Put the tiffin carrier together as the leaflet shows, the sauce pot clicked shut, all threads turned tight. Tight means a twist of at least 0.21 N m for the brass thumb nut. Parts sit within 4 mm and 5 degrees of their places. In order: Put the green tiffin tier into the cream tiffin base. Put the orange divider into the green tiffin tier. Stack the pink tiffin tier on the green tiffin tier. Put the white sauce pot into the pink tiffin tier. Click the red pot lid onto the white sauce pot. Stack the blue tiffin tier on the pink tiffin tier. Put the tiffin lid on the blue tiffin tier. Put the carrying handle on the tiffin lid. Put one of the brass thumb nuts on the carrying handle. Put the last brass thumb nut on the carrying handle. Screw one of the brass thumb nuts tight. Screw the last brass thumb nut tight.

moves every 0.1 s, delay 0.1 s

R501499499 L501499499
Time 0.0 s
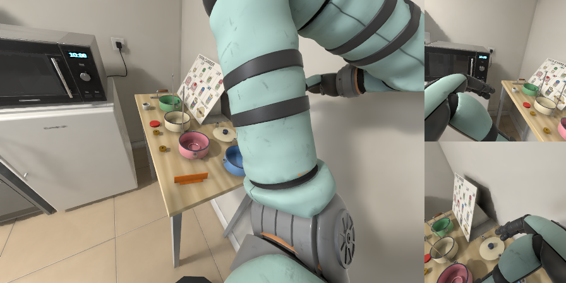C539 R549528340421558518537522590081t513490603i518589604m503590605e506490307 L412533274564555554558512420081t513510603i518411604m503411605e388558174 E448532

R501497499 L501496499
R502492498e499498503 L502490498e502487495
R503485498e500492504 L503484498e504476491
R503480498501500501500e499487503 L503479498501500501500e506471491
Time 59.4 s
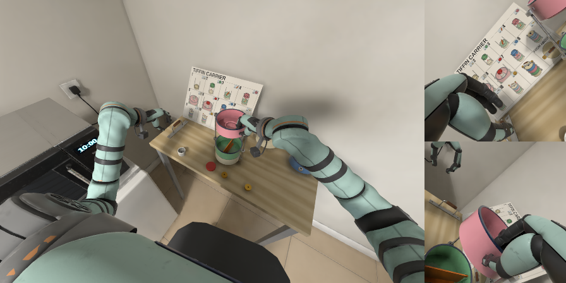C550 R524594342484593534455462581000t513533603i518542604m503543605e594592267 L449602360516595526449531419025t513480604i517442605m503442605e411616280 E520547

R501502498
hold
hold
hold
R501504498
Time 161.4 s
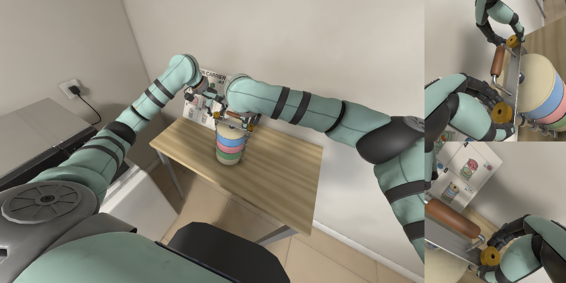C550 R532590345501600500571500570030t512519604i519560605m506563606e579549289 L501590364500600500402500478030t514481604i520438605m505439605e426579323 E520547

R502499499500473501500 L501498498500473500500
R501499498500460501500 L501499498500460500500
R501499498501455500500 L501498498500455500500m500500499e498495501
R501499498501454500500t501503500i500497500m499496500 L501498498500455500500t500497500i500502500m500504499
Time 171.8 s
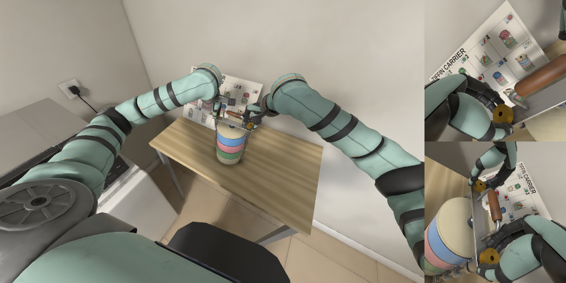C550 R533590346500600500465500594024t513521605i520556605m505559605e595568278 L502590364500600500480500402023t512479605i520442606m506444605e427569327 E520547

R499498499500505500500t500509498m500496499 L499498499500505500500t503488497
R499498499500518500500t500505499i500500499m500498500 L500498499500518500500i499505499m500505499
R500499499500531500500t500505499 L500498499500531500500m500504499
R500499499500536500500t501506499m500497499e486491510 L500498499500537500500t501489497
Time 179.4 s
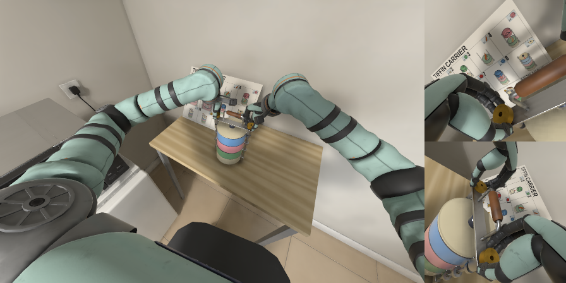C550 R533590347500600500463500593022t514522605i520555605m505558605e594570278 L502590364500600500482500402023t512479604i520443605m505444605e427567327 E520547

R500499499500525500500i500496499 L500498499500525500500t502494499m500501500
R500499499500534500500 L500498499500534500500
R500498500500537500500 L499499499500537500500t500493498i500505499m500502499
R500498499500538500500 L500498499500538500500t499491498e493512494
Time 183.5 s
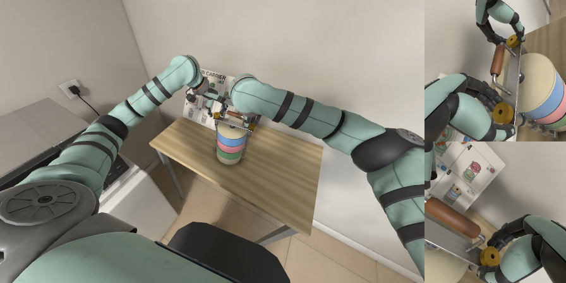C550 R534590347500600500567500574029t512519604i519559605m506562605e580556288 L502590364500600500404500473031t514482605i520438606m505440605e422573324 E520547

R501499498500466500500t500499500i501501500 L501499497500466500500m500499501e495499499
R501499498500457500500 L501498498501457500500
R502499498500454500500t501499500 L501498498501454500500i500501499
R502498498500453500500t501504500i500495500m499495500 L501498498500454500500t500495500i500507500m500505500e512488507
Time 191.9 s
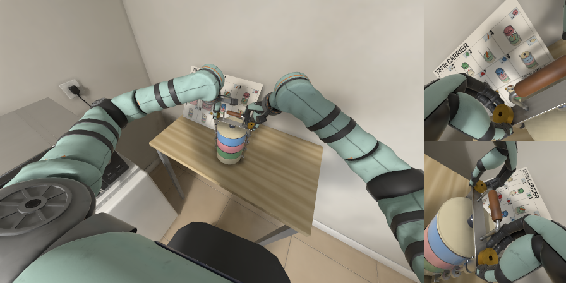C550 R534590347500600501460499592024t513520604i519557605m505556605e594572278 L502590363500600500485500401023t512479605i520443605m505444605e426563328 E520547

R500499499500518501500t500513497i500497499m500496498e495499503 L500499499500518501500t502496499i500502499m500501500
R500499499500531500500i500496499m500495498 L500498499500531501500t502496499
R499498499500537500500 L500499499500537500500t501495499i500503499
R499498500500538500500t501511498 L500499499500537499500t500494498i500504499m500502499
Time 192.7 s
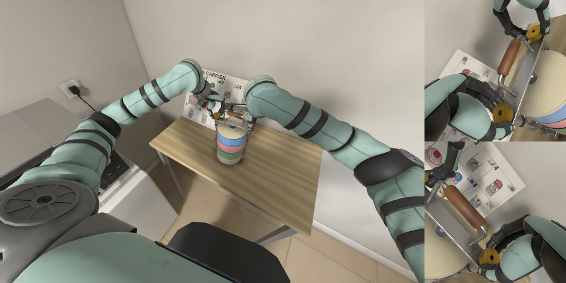C550 R534591347500600500553500585021t513522605i520555605m506557605e582562286 L502591363500600500410500456022t514478604i520442605m505444605e418571324 E520547

R500498498501523499500t500503500i500499500m500498500 L500498499500523500500t500498500i500502500m500501500
R500498498500509500500t499499500i500501500m500501500 L500498498500509500500t500501500i501500500m500499500
R500498498500501500500t500499500 L500498498500501500500t500502500i500499500
R500498498500494500500t500498500i500502500m500502500 L501498498500494500500t500503500i500498500m500498500
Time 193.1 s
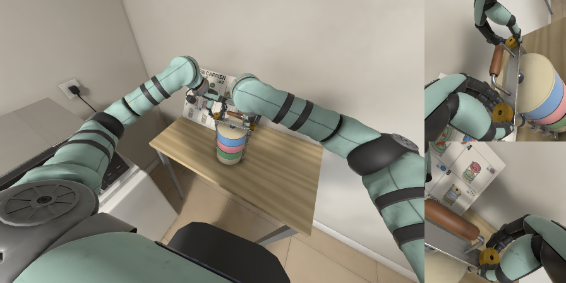C550 R534591347500600500569499573024t512520605i520556605m506558605e579558288 L502591363500600500403500475024t514479604i521441606m505443605e420571324 E520547

R500499497500477500500t500498500i500503500m500502500 L501499498500477501500e497500499
R500499497500460500500t500497500m500503500 L500499498500459501500
R502498498500452500500 L501498498500451500500
R502498498500450500500t501505500i500498501m500499500 L502497498501450500500t499498500i500504500m500502500e508489506
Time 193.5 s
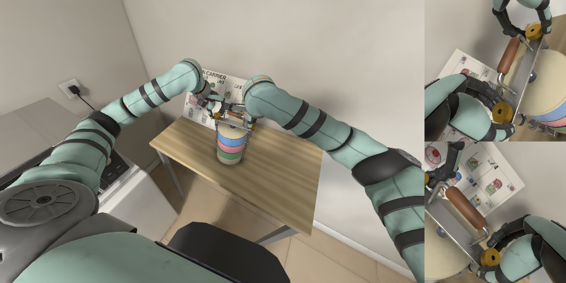C550 R534590347501600500524500597029t512518605i520559605m506561605e587567283 L502591363499600500429499430028t514481604i520439606m505441605e419568324 E520547

R502499499500449500500t501506500i500496500m500499500 L502498498500450500500t499495500i500506499m500504500
R501499500500453501500i500495500 L501498499500454500500i500506499
R501498500501470501500t500504499i500499499m500498499 L500498500501470500500t499500500i500501500m500499500
R500498499501488501500t500508498i500498499m500496499 Lt501496499i499502500m500500499
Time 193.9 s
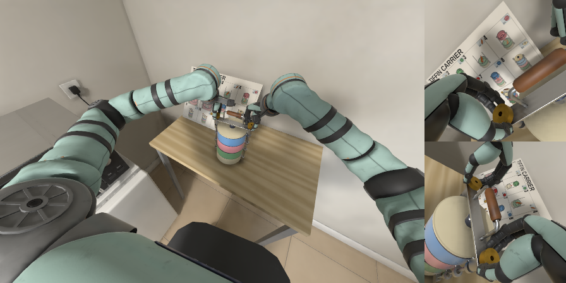C550 R534590347500600501462500592023t513522605i520555605m506560605e593572278 L502590364500600500484500401024t512480605i521443605m505444605e425563328 E520547

R500499499500499501500t500511497i499497499m499494499 L499499499500499501500t502491498i499503499m500502499
R499498499500506500500t500509497i500498499m500496499 L499499499500505501500t502488498i499505499m500504499
R499499499500518500500t500507498i500498500 L500499499500518500500t501490498
R500499499500530500500e491495507 L500499499499531500500t501490498i499507499m500504499
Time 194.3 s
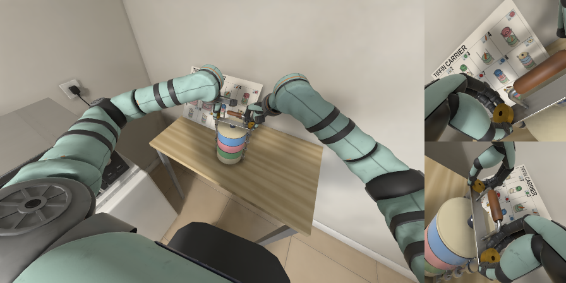C550 R534591347500600501472499596021t513523604i520555604m506558605e593572279 L502591363499600500473500404022t512478604i520443605m505445604e424564327 E520547

R500498499500536500500 L500498499500537500500
R500498500500538500500 L500499499500537500500i499507498
R501498499500538500500t500508498m499495499 L500499499500537500500e493513494
R501498498500537500500t501509498i499497499 L500498498500538499500
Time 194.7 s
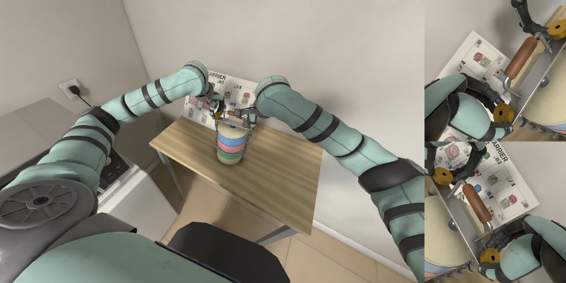C550 R534591347500600500527500596021t513524604i520555605m506559605e587567283 L502591363499600500426499432021t513478604i520443605m506445604e419569324 E520547

R501498498500537500500 L500498498500538499500
R501498498501535500500t500507498i499497499m500496498 L500499498500535500500t499493498i499506499m500502499
R501498498501523500500t499502500i500499500m500499500 L500499498500522500500t500498500i500502500m500501500
R501498497500509500500t499499500i500501500m500501500 L500498498500509500500t500501500i500501500m500500499
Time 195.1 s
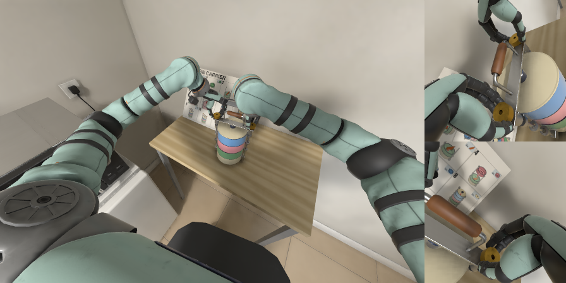C550 R534591347500600501568499573021t514524604i520555605m505559605e579559287 L502591363500600501404500473022t514477604i520442606m506444605e420571324 E520547

R501498497500501500500t499498500m500501500 L501498497500501500500t500502500i500500499m500499500
R501498497500494500500t500498500i500502500m500502500 L501499497500494501500t500503500i500499500m500498500
R500498497500477500500t500497500i500502500m500502500 L500499498499477501500t500503500i500498500m500498500e497499499
R500499497500459500500i500503500m500503500 L500498498500460500500t500503500i500497500m500497500
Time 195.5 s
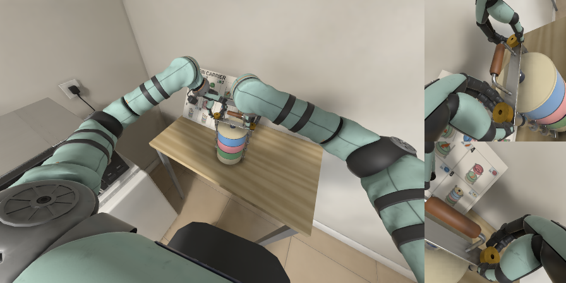C550 R534591347501600500557500582026t513521604i520558605m505561605e581562286 L502591363499600500408499460027t514480605i521440606m506442605e419570324 E520547

R501499498500451500500i500502500 L501498497500452500500
R501498498500450500500t499503500i500497500m500497500 L502498498500450500500t499496500i499505500m500502501
R501498499500450501500t499504500i500495500m500495500 L501498499500449500500t499494500m500504501e519487510
R502499500500453501500m500495500 L501498499501453500500i500506500
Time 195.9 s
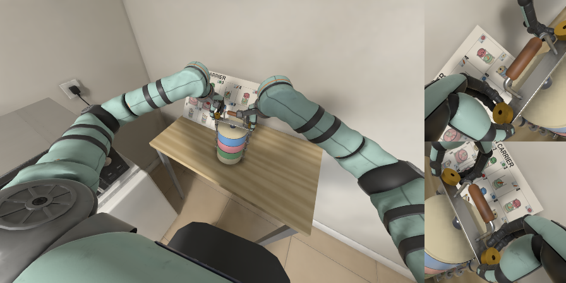C550 R534591347501600500486501599024t513522604i520557605m505561605e591571280 L502591363500600499460499408025t513479605i520442606m506443605e421565327 E520547

R502499500501469501500t499500500m500495500 L501498499501470500500t500498499i500502499m500500499
R500498499501488501500t500501500m500499500 L500498499500489500500t502494499i500503499m500501499
R499498499500499501500t500506498i499498499m500498499 L499498499500499501500t503489497i499504498m499503498
R499498499500506500500t500510497i499496499m500497498 L499498499500505501500t503492498i499503499m500502499
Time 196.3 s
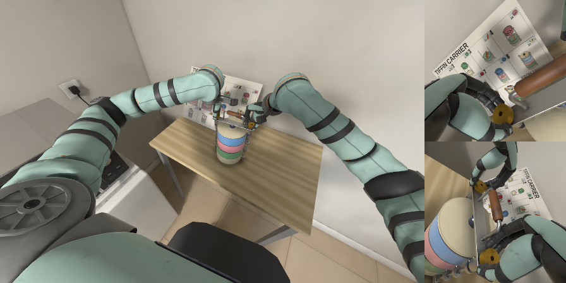C550 R534590347500600500460500592022t513521605i520555605m505558605e593573278 L501591363500600500485500401022t512478604i520443605m506444605e425562328 E520547

R500498499500518500500t500509498i499498499m500498499 L500498499500518500500t502496499i499501500m499500500
R500498499500530500500m500497499e492495506 L501498499500531500500t501495499i500503500
R499498499500536500500i500498500 L500499498500537500500t500494499i500504499m500501500
R500498499501537500500i500497500m500496499 L499499499500537500500t500493499i500505499
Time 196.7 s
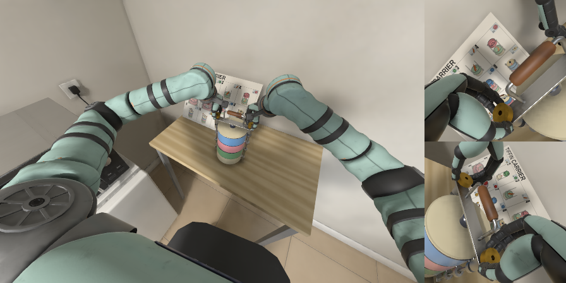C550 R534591347500600500499500600021t513523604i520555605m505559605e590570280 L502591363499600500448500415022t514478604i520442606m505444605e420566326 E520547

R501498499501538500500t501508498i500496499 L500498499500537499500t500492498m501503499
R501498498500538500500m500495499 L501498499500537499500t499492498i499506499e498511496
R501498498500537500500t501509498i499495499m499494498 L500498499500537500500t499491498m500504499
R501498498501535500500t501507498i499496499m500495498 L500498498500535500500t499494498i499505499m500503499
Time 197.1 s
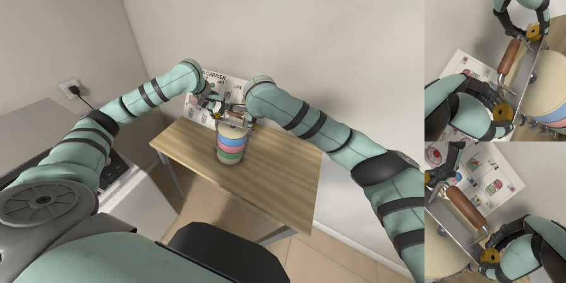C550 R534591347500600500553500585020t513524604i521554605m506559605e582564285 L502591363500600501410500456022t514477604i520442606m506444605e418570324 E520547

R501498498501523500500t500502500i500499500m500499500 L501498497500523500500t500498500i500502500m500501500
R500498497500509500500t500499500i500501500m500501500 L500498497500509500500t500501500i500500499m500499500
R501498497500501500500t500499500i500502500m500502500 L500498497499501500500t500502500i500499500m500499500
R501498497500498500500t500498500i500502500m500502500 L500498498499498500500t500502500i500498500m500498500
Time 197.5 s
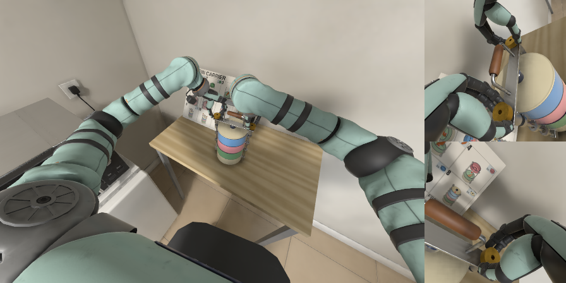C550 R534591347501600500569499573023t513522604i521556605m506560605e578560287 L502591363500600500403500475024t514478604i521440605m505442605e419570324 E520547

R500498497500498500500t500497500i500503500m500503500 L501498498t500503500i500498500m500498500
Rt500497500i500503500m500503500 Lt500503500i500498500m500498500
hold
Rm500501500
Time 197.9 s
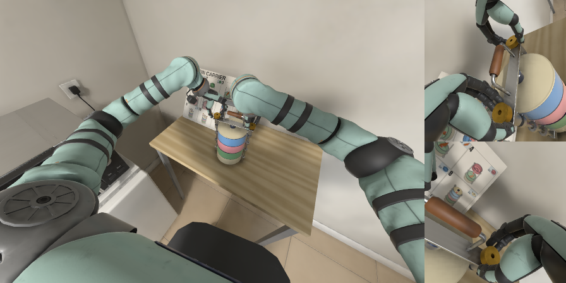C550 R534591347501600500568499574029t513520604i521559605m506563605e579560288 L502591363500600500404500473030t514481604i521438606m505440605e420570324 E520547

R501499499500499500500m500498500 L501499498500499500500t500501500
R502499499500494500500t500499500i500501500 L501499498501494500500t499501500i500501500
R503498499500487500500i499501500 L501499499501486501500
R502498499500473501500t500499500i499501500 L501499498500473501500t499501500i499501500m500499500e497498500
R501499498500460500500t500499500 L501498498500461500500
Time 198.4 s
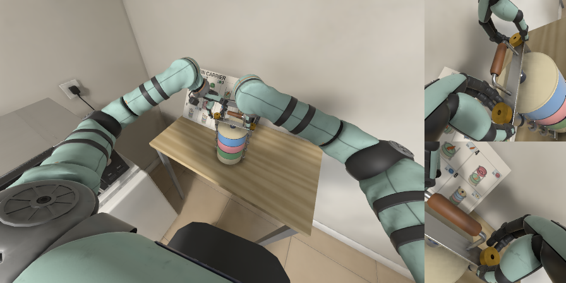C550 R535591347501600500560500580029t513519604i521560605m506562605e581562286 L502591363500600500407500463030t514482604i521438606m505440605e419570324 E520547

R502499498500455500500t500499500 L501498498500455500500
R501498498500454500500t500502500i500497500m500497500 L501498498500454500500t499498500i500504500m500503500
R501499499500454501500t500505500i500495500m500495500 L501498498500454500500t499496500i500506500m500505500e519489509
R501499499501457501500i500495500m500495500 L501498499500457500500i500506500m500505500
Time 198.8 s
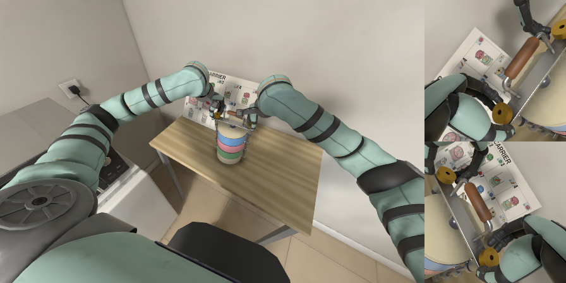C550 R534591347501600500500500600030t513518604i520560605m506561605e590571281 L502591363499600500447499415030t513482604i520439606m505439605e420565326 E520547

R501498499501472501500t500501500i500496500m500495500 L501498500501472500500t500496500i500501499m500505500
R500498499500489501500t500503499i500499499m500499499 L500498499501489500500t501500500i500503499m500501500
R499498499500499500500t499508498i499497499m500498498 L499499498500499500500t501495499i500504499m500501499
R499498499500505500500t500510498 L499499498500506500500t502492498i499505499m500502498
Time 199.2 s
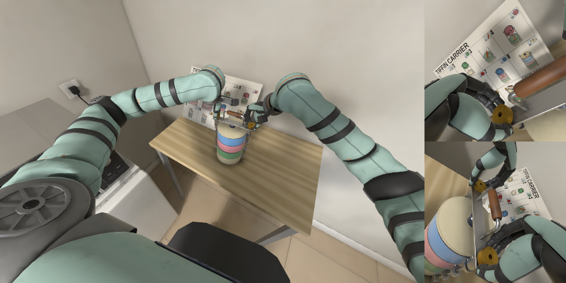C550 R534591348500600500459500591024t514520604i520556605m506556605e593573278 L502591363500600500487500401024t512480605i520443605m505444605e426561328 E520547

R499498499500518500500t500508498i500498499m500499499 L500499499500519500500
R499498499500531500500m500498500e492495506 L500499499500531501500i499505499m500503499
R499498499500536500500i500497500m499497500 L499498499500536500500t500493499m500502500
R499498499500537500500t501508498m499496499 L499498499500537500500t500492498i500506499m500503500
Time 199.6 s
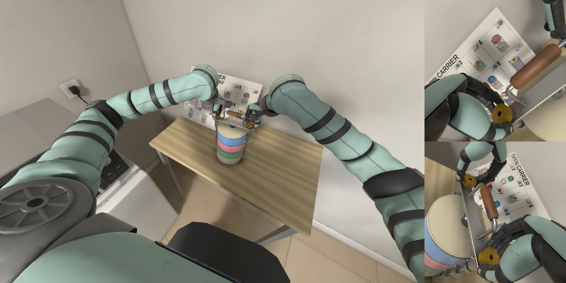C550 R534591348500600500490500600022t512522604i520556605m506557605e590571280 L502591363499600500455500411022t513478604i520443605m505444604e420565326 E520547

R500499499501538500500t502509498i499496499m499495498 L500499499500537500500t499491498
R500498499501538500500t502510498 L500499498500537500500t499490498i499508499m500504499e497511496
R500498498500538500500i499496499m500494499 L500498498499537499500i499507498
R501498498500535500500t501508498i500497499m500496499 L500498498499535499500t500493499i499506499m500503499
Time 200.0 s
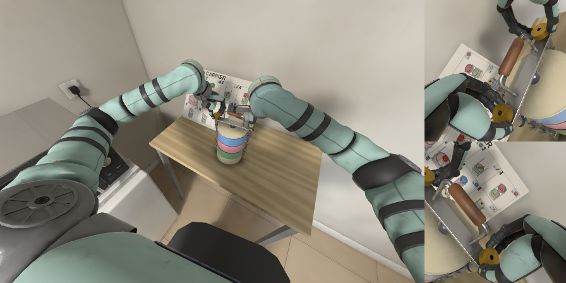C550 R534591348500600500545500589021t513522604i520555605m505557605e582565285 L502591363499600501414500448021t513477604i521443606m505444605e418569324 E520547

R500498498500522499500t500502500i500499500m500498500 L500499498500523500500t500498499i500502499m500501499
R500498498500509499500t500499500i500501500m500501500 L500499498500509500500t500501500i500499500m500499500
R501498497500501500500t500498500 L500498498500501500500t500502500i500499500m500499500
R500498497500494500500t500498500i500502500m500502500 L500498498500494501500t500502500i500498500m500498500
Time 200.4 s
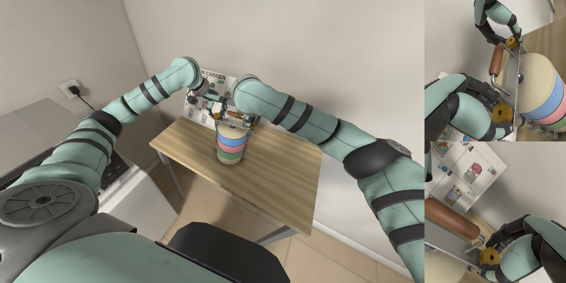C550 R535591348501600500568499573024t512521604i520556605m505558605e579561287 L502591363500600500403500474024t513478604i521442606m505443605e419570324 E520547

R500499498500477500500t500498500i500502500m500502499 L500499498500477501500t500503500i500498500m500498500
R501499498500460500500 L500499498500459500500i500497500m500497500e496495500
R501498497500452500500i500502500 L502498497500452500500
R502498498500450500500t501503500i500498500m500498500 L502497498500450500500t500497500i499506499m500503500
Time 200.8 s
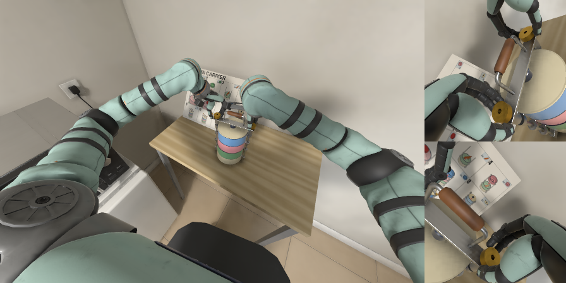C550 R535591347500600500532500595028t512519604i520558605m505560605e587569282 L502591363499600499423499436029t513481604i521439606m505440605e418567324 E520547

R502498499500449500500t501505500i500496500m500496501 L502498499501450500500t500495500i499507499m500505500
R501499499500453501500 L501498499501453500500m500505500
R501499500501470501500t500499500i499500500m500501500 L500498499501470500500t500499500i499502500m500500499
R500499499501488501500t499504499i500499499m500500499 L500498499500489501500t501494499i499503499m500501499
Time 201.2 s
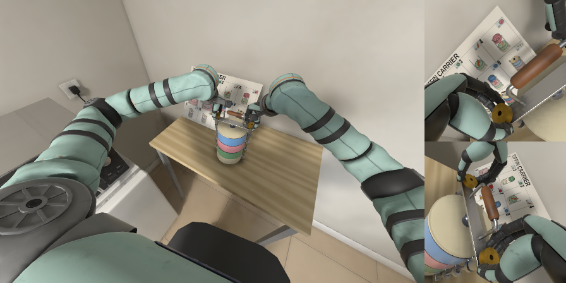C550 R534591348500600500463500593023t514521604i520556605m505558606e592574278 L502591363500600500482500402023t512479605i520443605m505444605e425560328 E520547

R499498499500499501500t499508498i499497499m500498498 L499498499500499501500t501490498i499504499m500502499
R499498499499505500500t499508498i500497499m500498499 L499498499500505500500t501492498i500503499
R499499499500518500500t499504499i500499500m500499500 L499498499500518500500t501494499m500501500
R499499499500531500500t500504499i500498500m500499500e492496506 L500499499500531500500t501494498m500501499e484516492
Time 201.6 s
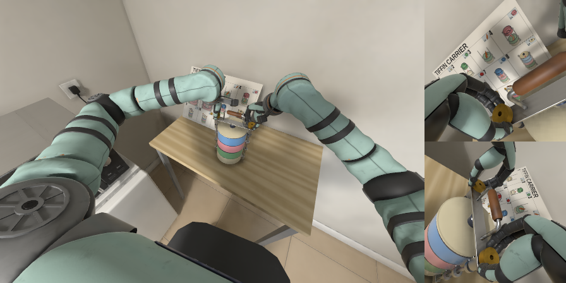C550 R535591348500600500465500594022t512522604i520556605m505558604e592573278 L502591363500600500480500402022t513478604i520443605m505444605e423561328 E520547

R500498499500536500500t501506499m500498500 L500499499500536500500t500493498i499504499m500502499
R500498499500537500500t502507499i499497499m500497499 L499498499500537500500t500492498m500503499
R500498499500537500500t502508499m500496499 L500498499500538500500t500491498i499505499
R500498499500538500500t502508498i499496499m500495498 L500498499500538499500
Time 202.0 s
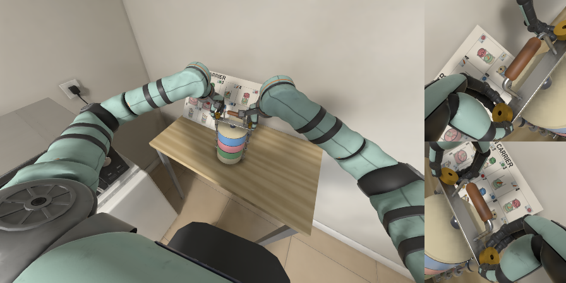C550 R535591347500600500518500598022t512523604i520556605m505558605e587569283 L502591363499600500432499426022t514478604i520443605m505444605e418566325 E520547

R500498498500538500500t502509498 L500498499500537499500e502511498
R500498498501535499500t501506498i500497499m500496499 L500498499500535500500t499493498
R501498498501522499500t500502500i500499500m500499500 L500498498500523500500t500498500i500502500m500501500
R501498498500509500500t500499500i500501500m500501500 Lt500501500i500500499m500499500
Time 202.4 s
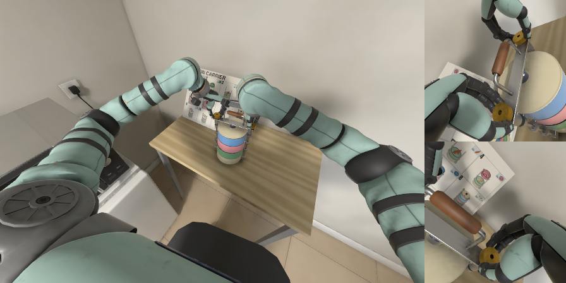C550 R534591348500600501565499576022t512523604i520556605m505558605e579562287 L502591363500600501404500470022t514477604i520442606m505444605e419569324 E520547

R501498498500501500500t500499500i500502500m500502500 Lt500502500i500499500m500499500
R501498498500494500500t500498500i500502500m500502500 L501499498499495500500t500503500i500498500m500498500
R500499498500477500500t500498500i500503500m500502500 L501499498499477500500t500503500i500498500m500498500
R500499498500460500500i500502500m500501500 L500498498500459501500m500498500e495493500
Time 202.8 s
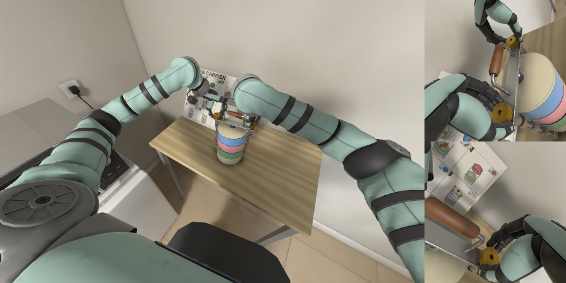C550 R535591348500600500561500579026t512521604i520558605m505560605e581565286 L502591363500600500406500466026t514480604i521440606m505442605e418568324 E520547

R501498497500452500500t500498500 L501498497500452501500
R502498498500450500500t501503500i500498500m500498500 L502498498501450500500t498497500i499504500m500503500
R502499499500449500500t501505500i500496500m500496500 L502498499501450500500t498495500i499505500m500505500
R502499499500453501500m500496500 L501498499500453500500i499505500
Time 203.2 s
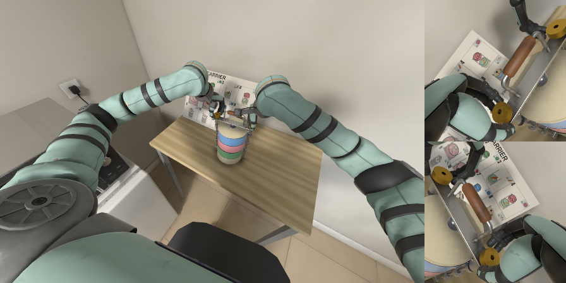C550 R534591348501600500494500600026t512520604i520559605m505560605e591572280 L502591363499600500452499412026t514480604i520441605m505442605e421562327 E520547

R501498499501470501500t500499500i500496500m500496500 L500498499501470500500t500499500i500501500m500500499
R500498499501488501500t500501500i500501500m500499500 L500498499501489500500t502495499i500502499m500500499
R499499499500499501500t499506499i500499500 L500498499500499500500t503490498i500504499m500502499
R499499499500506500500t500510498i499498499m500499499 L499498499500505500500t502494499i500502500m500501500
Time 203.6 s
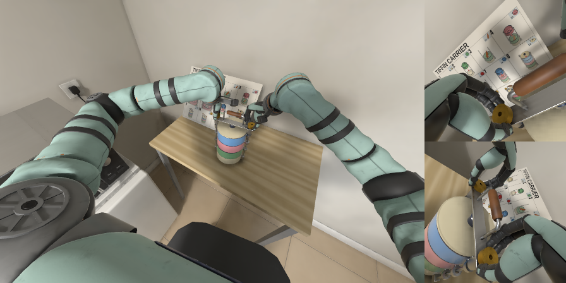C550 R534591348500600501458499591024t513520605i520556605m505557605e593574278 L502591363500600500487500401024t512479605i520443605m505444604e425559328 E520547

R499498499500518500500t500507498 L500498499500518500500t502496499i500501500
R500498499500530500500t500507498m500498499e491496506 L500499499499531500500t501495499i499502499
R499498499500536500500t501507498m500497499 L500499499500536500500i499503499m500502500e485516492
R499498499500538500500t501509498i500497499m500496499 L500498499500537500500t500493498m500502499
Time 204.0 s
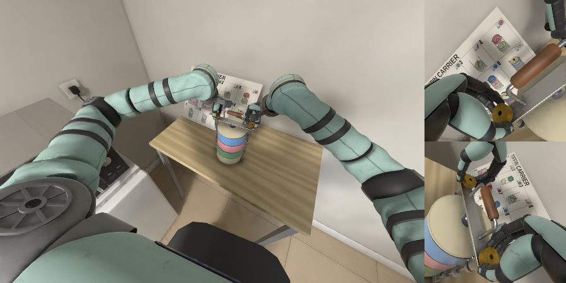C550 R535591348500600500490500599022t512522604i520556605m506558605e590572280 L502591363500600500455499410023t514478604i520442605m505444605e419564326 E520547

R500498499500538500500t502510498 L500498499500538500500t500492498i499504499m500503499
R501498499500537500500i500496500m499495499 L500499499500538500500t500491498
R501498499501537500500 L500498498500537500500i500505499m500503499
R501498499501535499500t502508499i499497500m500496499 L501498498500535500500t499493498i500504499
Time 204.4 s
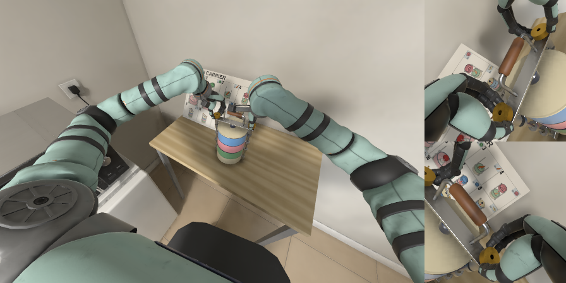C550 R535591347500600500545500589021t512523604i520556605m505558605e582566285 L502591363499600500414499449022t514477604i520442605m505444605e417567324 E520547

R501498498500523499500t500503499i500499499m500499499 L501498498500523499500t500498500i500502500m500501500
R500498498500509500500t499500500i500501499m501501500 L501498498500509500500t500501500i499500500m500499500
R501498497500501500500t500499500i500502500m500502500 L501498498500501501500t500502500i499499500
R501498497500498500500t501498500i500503500m500502500 L501498497501498500500t500503500i500498500m500498500
